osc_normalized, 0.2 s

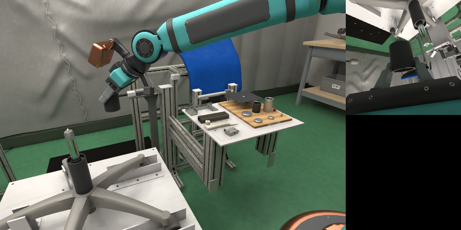R 568 651 251, 45 56 -70, -79 62 0, 49. Base. Camera -86 669 471, 85 -30 -43, -35 -94 -3

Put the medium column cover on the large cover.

[-0.014, 0.289, 0.037, 0.003, -0.001, 0.047, 0.29, 0.000, 0.000, 0.000]
